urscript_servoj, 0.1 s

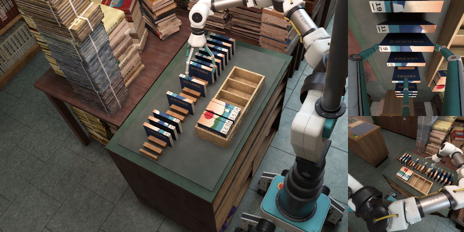R joints 110 46 -119 72 -58 70 47, 655 -219 137, 0 29 -96, -86 48 15, 153, tips 0 -87 200, 75 46 200, -64 37 203. Torso joints 273. Base. Camera -18 717 1397, 40 -42 -81, -84 -52 -15
servoj([1.9280, 0.8002, -2.0759, 1.2535, -1.0090, 1.2242, 0.8176])
rq_move(32)
set_thumb([0.000, -0.087, 0.200])
set_index([0.075, 0.046, 0.200])
set_middle([-0.064, 0.037, 0.203])
set_torso([0.273])
set_base([0.000, 0.000, 0.0000])

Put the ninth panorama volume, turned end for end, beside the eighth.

servoj([2.0057, 0.7990, -2.0433, 1.2485, -0.9927, 1.3422, 0.7908])
rq_move(54)
set_thumb([0.000, -0.078, 0.202])
set_index([0.064, 0.036, 0.203])
